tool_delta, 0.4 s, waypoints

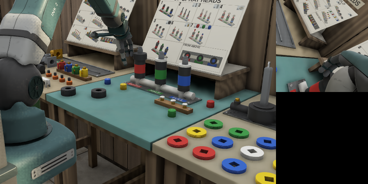R -40 290 1303, 18 96 20, 19 -23 95, 64, tips 15 7 125, 24 86 125, 7 87 125. Base. Camera 413, 0 32 95, 100 -1 0

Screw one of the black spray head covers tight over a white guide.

R488529505504480472501t500500500i500500500m500501501 B500500500
